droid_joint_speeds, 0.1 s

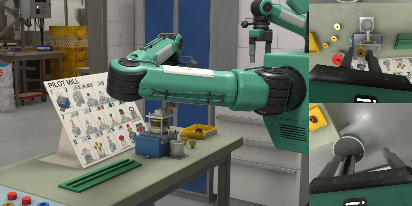R joints 123 60 -86 118 122 -110 65, 418 -284 303, -1 -1 -100, 0 -100 1, 110. L joints 99 55 -80 123 104 -102 -111, 460 234 171, 0 -1 -100, 2 100 -1, 35. Torso joints 577. Camera -549 1366 440, 68 -71 -17, -72 -69 0

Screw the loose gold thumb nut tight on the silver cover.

[-0.01, 0.00, 0.00, 0.01, -0.01, 0.01, 0.00, 0.00, 0.11, -0.01, -0.16, -0.02, 0.04, 0.05, 2.17, 0.68, 0.005]
